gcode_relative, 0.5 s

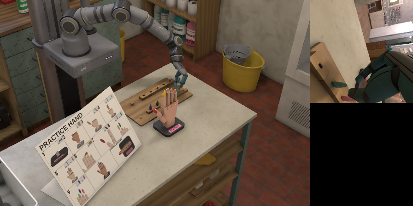R 533 264 72, 8 -51 -86, 99 -7 13, 7, tips 13 25 105, 13 53 106, 5 37 62. Base. Camera 1618 -879 1251, -57 52 -63, 67 74 0

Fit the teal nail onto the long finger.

G91 G1 X0.0 Y0.9 Z-20.1 A0.0 B0.0 C0.0 S6.9
